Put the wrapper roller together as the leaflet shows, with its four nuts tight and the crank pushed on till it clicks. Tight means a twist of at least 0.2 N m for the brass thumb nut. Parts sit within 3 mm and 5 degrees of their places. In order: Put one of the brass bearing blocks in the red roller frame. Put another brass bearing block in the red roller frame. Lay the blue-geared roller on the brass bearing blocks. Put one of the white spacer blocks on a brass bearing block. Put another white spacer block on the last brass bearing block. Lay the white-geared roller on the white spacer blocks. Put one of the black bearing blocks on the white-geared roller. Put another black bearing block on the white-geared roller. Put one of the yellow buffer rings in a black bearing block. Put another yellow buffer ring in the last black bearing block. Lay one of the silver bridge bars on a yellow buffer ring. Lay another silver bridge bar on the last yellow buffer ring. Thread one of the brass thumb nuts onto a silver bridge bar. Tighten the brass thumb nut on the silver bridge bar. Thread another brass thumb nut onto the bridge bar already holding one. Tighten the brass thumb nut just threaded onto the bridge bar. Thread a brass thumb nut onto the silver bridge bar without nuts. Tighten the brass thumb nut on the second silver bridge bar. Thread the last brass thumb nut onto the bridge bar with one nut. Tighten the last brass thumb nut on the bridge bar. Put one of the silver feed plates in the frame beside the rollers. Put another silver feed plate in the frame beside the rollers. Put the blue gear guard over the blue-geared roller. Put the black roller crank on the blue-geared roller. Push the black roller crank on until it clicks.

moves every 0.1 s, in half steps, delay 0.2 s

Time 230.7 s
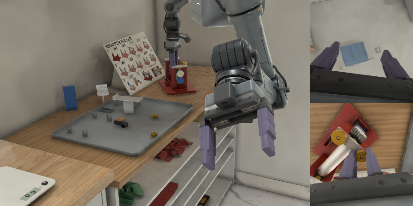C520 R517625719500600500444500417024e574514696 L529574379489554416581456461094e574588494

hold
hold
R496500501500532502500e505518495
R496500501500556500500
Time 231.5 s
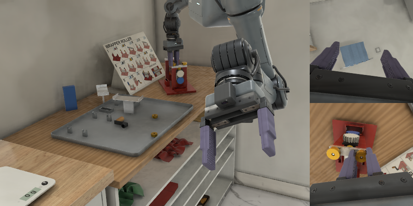C520 R517625719501600500411500455024e575518695 L529574379489554416581456461094e574588494

hold
R496500501500502502515
R496500501500502502509
hold
hold
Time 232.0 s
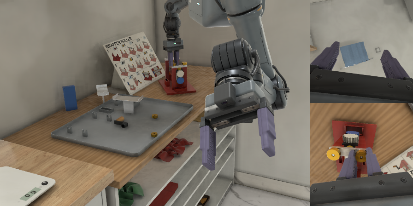C520 R517625719500600500410500456024e575518695 L529574379489554416581456461094e574588494

hold
hold
R502500500
hold
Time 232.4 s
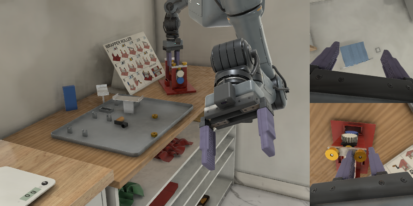C520 R516625719500600500410500456033e575518695 L529574379489554416581456461094e574588494

hold
hold
R500488500
R500474498500498500500
R498468489500494498500
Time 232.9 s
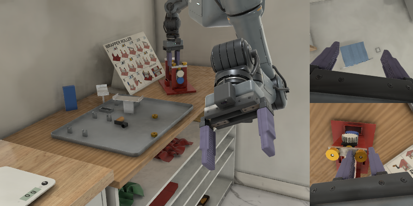C520 R517624719500600500410500456033e576518695 L528574379489554416581456461094e574588494

R494468478500488500500
R487480463500478500500e509496496
R486494448500470500509
R483506441500464500500
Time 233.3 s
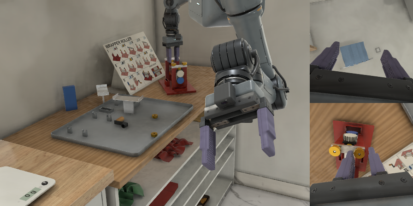C520 R515617714500600500415500447033e578516694 L529574379489554416581456461094e574588494

R484516440500464500500
R482522439500464500500
R484524440498464500500e482510509
R484522440498464500500
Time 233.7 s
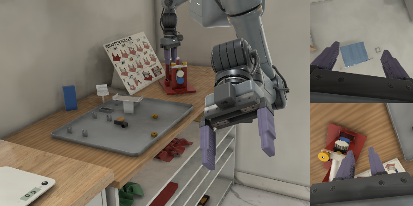C520 R512620702500600500430500429040e575515695 L529574379489554416581456461094e574588494

R482522439500466500500
R482524439500466500500
R484524440500464500500
R484522440500464500500
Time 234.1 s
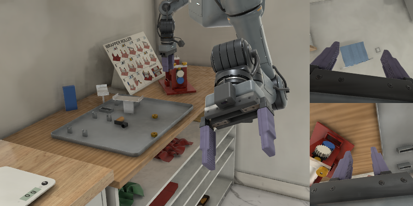C520 R507626687500600500455500411042e569516698 L529574379489554416581456461094e574588494

R483522441500466502500e437490520
R483522441500466502500e418478524
R483522441500464500500e395476523
R482524439498464500500e389486516
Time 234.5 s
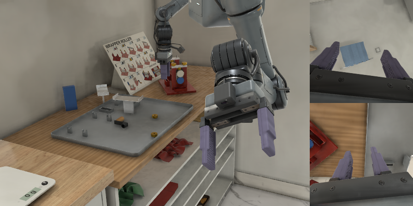C520 R504630676500600500477500403042e554514703 L529573379489554416581456461094e574588494

R482524439498464500500e386494507
R484524440500464500500e394506501
R484522440500466500500
R484522440500466500500
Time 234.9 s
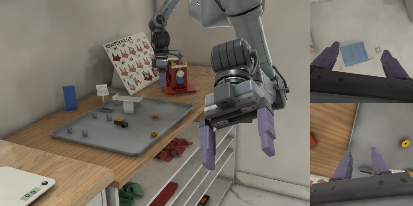C520 R500636660500600500509500400042e529513705 L529574379489554416581456461094e574588494

R484522440500464500500e420530482
R482524439500464500500e433542478
R486526438498464500500
R482524439498464502500
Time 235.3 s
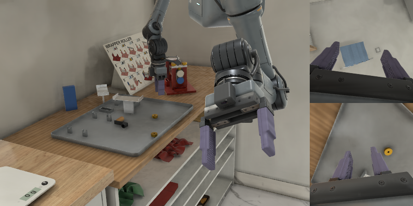C520 R497641648500600500532500405042e510520701 L528574379489554416581456461094e574588494

R481522441500466500500
R485520444500468500500
R486518450500472500500
R490518469500480500500
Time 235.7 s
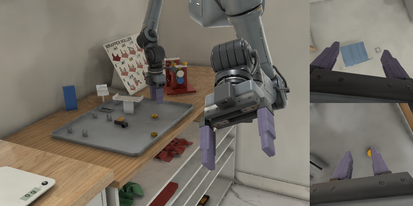C520 R493646635500600500556500417042e496529693 L529574379489554416581456461094e574588494

R495516483500488500500
R499510494
hold
hold
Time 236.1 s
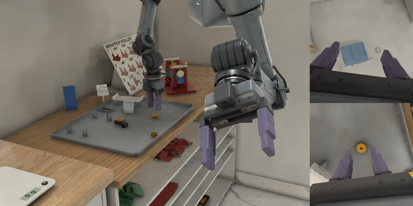C520 R491650628500600500567500426042e491532689 L528574379489554416581456461094e574588494

R500508502
R500518502
R500530502
R500538502
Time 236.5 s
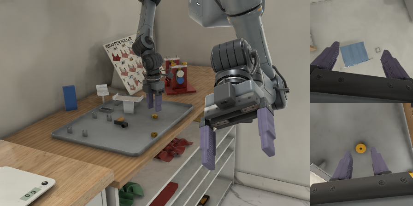C520 R491651629500600500567500426042e491533688 L528574379489554416581456461094e574588494

R502534500
R500522500
R500510500
hold
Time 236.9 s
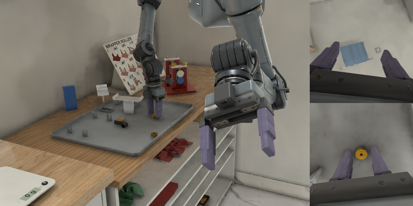C520 R491659629500600500567500426042e490537686 L529574379489554416581456461094e574588494

R500500500
R500500500500502500460
R500500500502502500460e493498496
R500500500500500500460
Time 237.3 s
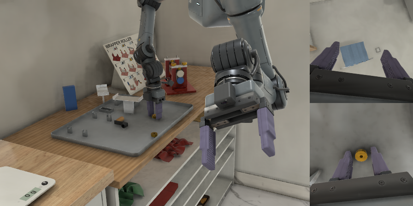C520 R491659629500600500566500425042e490537686 L528574379489554416581456461094e574588494

R498500500500500500460
R500500502500500500500
hold
hold
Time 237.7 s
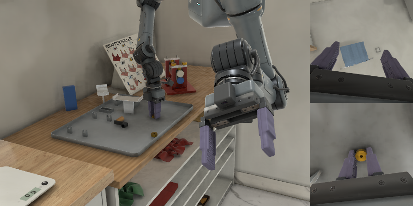C520 R491659629500600500566500425024e489537686 L528574379489554416581456461094e574588494

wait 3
R500488500
R500472500
R501454506500498500500
R503444515500492500500
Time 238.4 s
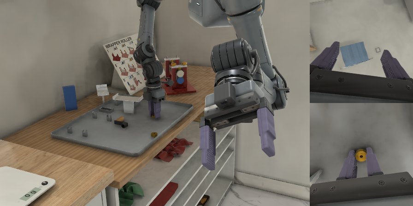C520 R491658629500600500566500425024e490536687 L529574379489554416581456461094e574588494

R510450533500482500500
R512460551500474500500
R515468564500466500500
R516472571500464500500
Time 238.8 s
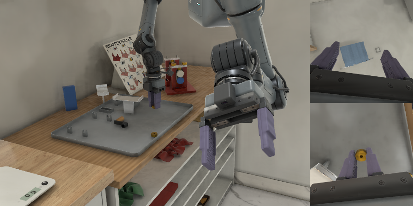C520 R493646636500600500575500434024e498527695 L528574379489554416581456461094e574588494

R516472571500464500500
R518472571500462500500
R518472571500462500500
R516472571500462500500
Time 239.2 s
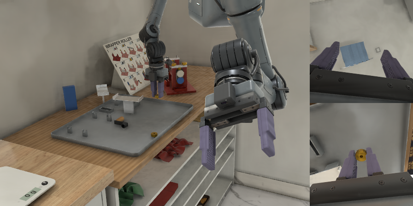C520 R497639652500600499591500458024e517516703 L528574379489554416581456461094e574588494

R516472573502462500500
R516472573502462500500
R516472571500462500500
R518472571500462500500
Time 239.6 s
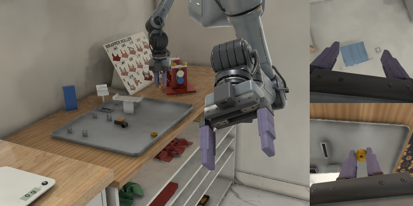C520 R500634666500600500598500483024e535508706 L528574379489554416581456461094e574588494

R518472571500464500500
R516472573500464500500
R516472573500462500500
R516472573500462500500e545474489
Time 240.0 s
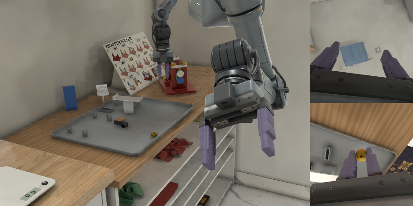C520 R504627682500600500599500511024e549500704 L528574379489554416581456461094e574588494

R518472571500462500500e541478488
R516472571500462500500
R516476571500464500500
R516482573500464500500
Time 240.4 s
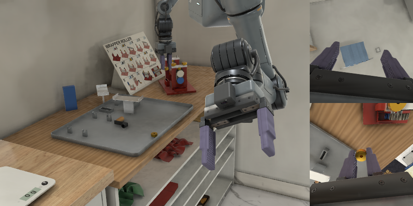C520 R508621698500600500592500540024e557494702 L529574379489554416581456461094e574588494

R518486573500462500500
R516490571502462500500e505490497
R516494571502462500500
R516498571500462500500
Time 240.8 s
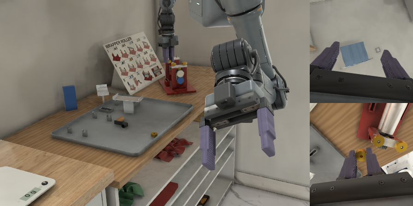C520 R511617714500600499577500564024e558491701 L528574379489554416581456461094e574588494

R516498573500464500500
R518498573500464500500
R518500571500462500500
R518500571502462500500e480508506
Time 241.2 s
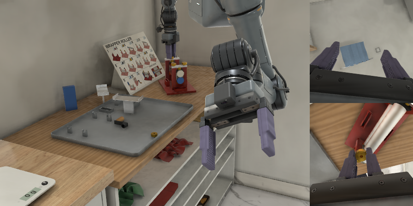C520 R515616730500600500555500583024e555490702 L528574379489554416581456461094e574588494

R516500571502462500500e476512507
R516500571500462500500e472516508
R516500571500462500500
R516500571502464500500
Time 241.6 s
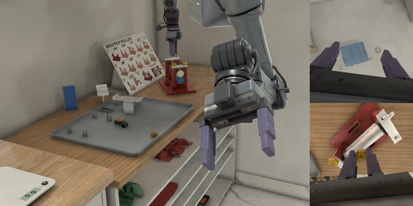C520 R519616746500600500529500596024e549492703 L529574379489554416581456461094e574588494

R516504562502468500500
R512508551500474500500
R508514532500484500500
R503518515502492500500
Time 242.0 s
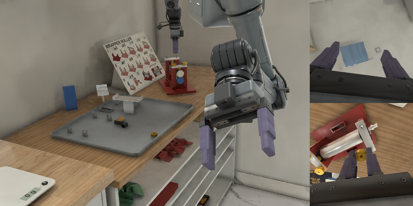C520 R523617761500600500500500600024e541497705 L528574379489554416581456461094e574588494

R501514504
R502504502500500500500
hold
hold
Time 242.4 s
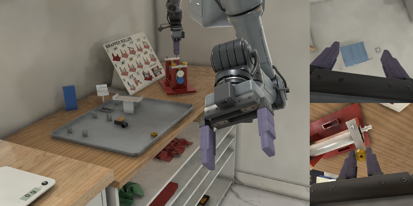C520 R523620763500600500497500600024e539500705 L529574379489554416581456461094e574588494

R500508500
R500514500
R500514500
R500512500
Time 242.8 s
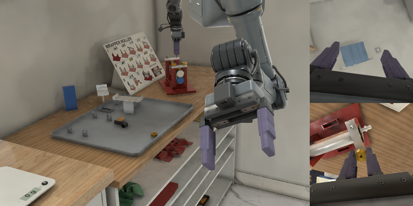C520 R523621764500600500497500600024e538501705 L529574379489554416581456461094e574588494

R500508500
hold
hold
R500504500500526500500
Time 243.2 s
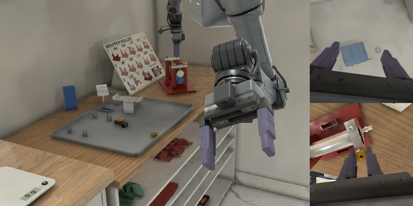C520 R523623763500600500497500600024e538502705 L528574379489554416581456461094e574588494

R500504500500558500500
R500504500500584500500
R500504500500600500500
R500504500500606500500e516514501
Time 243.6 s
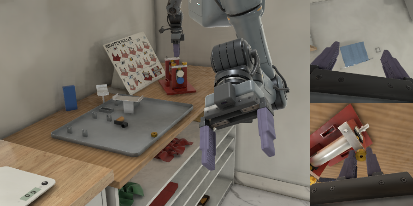C520 R523623763500600500544500590024e539503705 L528574379489554416581456461094e574588494

R500504500500608500500
R498504500500610500500
R498504500500610498500e513522498
R498504500500610498500
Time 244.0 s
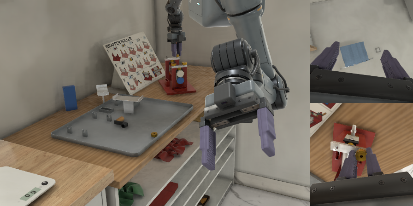C520 R523623763500600500592500539024e542505705 L528574379489554416581456461094e574588494

R498504500500608500500
R500504500500608500500
R498504500500610500500
R498504500500610500500e513526497
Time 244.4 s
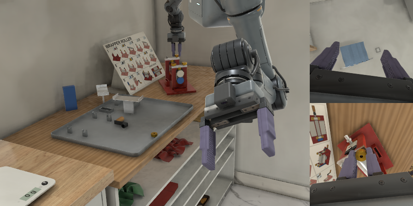C520 R523623764500600500591500458024e545509705 L529574379489554416581456461094e574588494

R498504500500608500500
R498504500500608500500
R498504500500610500500
R498504500500610500500
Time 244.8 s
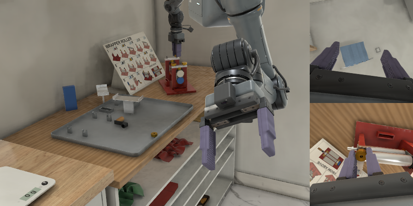C520 R523623763500600500521500402024e548514704 L529574379489554416581456461094e574588494

R498504500500608500500e507532497
R498504500500608500500
R498504500500610500500
R498504500500610500500
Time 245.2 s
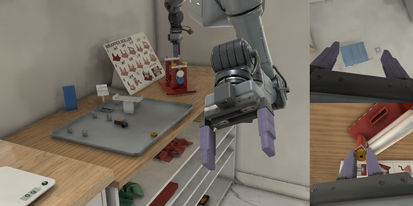C520 R523623763500600500451500413024e550520703 L529574379489554416581456461094e574588494

R498504502500606500500
R498504500500590500500
R498504500500570500500
R498504500500540500500
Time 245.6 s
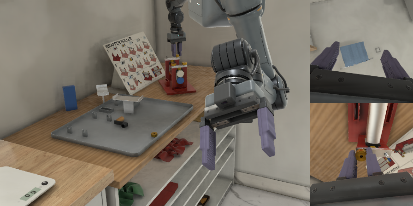C520 R523623763500600500404500472024e551525702 L529574379489554416581456461094e574588494

hold
hold
R498504500500500500515
R498504500500500500509
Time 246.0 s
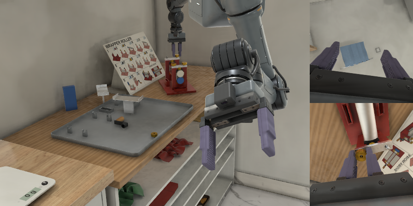C520 R523623763500600500401500489024e551526702 L529574379489554416581456461094e574588494

hold
hold
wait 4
R500500500500496500500
R500500500500472500500
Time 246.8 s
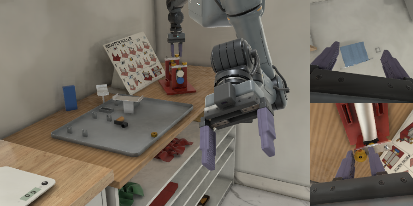C520 R523624763500600500401500489033e551526702 L529574379489554416581456461094e574588494

R500500500500444500500
R500498500500420500500e502488500
R500500500500402500500
R502500500500394500500
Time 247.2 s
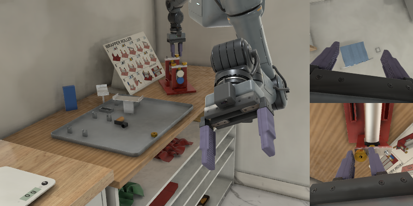C520 R523624763500600500417500444033e551524703 L528574379489554416581456461094e574588494

R500500500500392500500
R500500500500392500500
R500500500500392500500
R500500500500392500500
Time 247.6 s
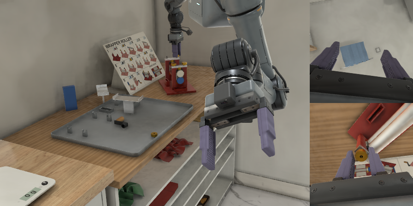C520 R523624763500600500486500401033e549518704 L528574379489554416581456461094e574588494

R500500500500392500500
R500500500500392502500e493480503
R500500500500394502500
R500500500500394500500
